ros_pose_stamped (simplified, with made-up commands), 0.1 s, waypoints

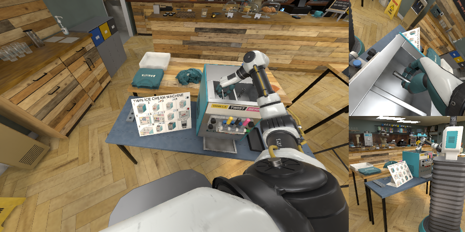R 460 -484 1076, 3 -10 -99, 45 89 -7, 10, tips 15 35 124, 24 60 125, 6 59 125, -10 42 56, -22 42 51. Base. Head -20 52. Camera 63 -32 1544, 58 -21 -79, -34 -94 0
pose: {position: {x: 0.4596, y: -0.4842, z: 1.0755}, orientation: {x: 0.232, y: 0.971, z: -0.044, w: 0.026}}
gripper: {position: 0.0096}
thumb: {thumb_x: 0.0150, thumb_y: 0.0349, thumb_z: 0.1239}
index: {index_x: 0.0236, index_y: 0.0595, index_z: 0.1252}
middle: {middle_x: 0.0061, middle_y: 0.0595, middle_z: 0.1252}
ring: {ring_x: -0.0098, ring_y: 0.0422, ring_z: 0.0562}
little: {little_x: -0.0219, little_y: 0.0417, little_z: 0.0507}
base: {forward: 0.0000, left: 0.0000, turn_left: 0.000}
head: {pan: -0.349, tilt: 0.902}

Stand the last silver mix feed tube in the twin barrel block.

pose: {position: {x: 0.4591, y: -0.4839, z: 1.0937}, orientation: {x: 0.235, y: 0.971, z: -0.043, w: 0.026}}
gripper: {position: 0.0000}
thumb: {thumb_x: 0.0154, thumb_y: 0.0440, thumb_z: 0.1210}
index: {index_x: 0.0231, index_y: 0.0554, index_z: 0.1240}
middle: {middle_x: 0.0056, middle_y: 0.0551, middle_z: 0.1232}
ring: {ring_x: -0.0098, ring_y: 0.0424, ring_z: 0.0559}
little: {little_x: -0.0215, little_y: 0.0418, little_z: 0.0505}
base: {forward: -0.0001, left: -0.0004, turn_left: 0.000}
head: {pan: -0.360, tilt: 0.901}
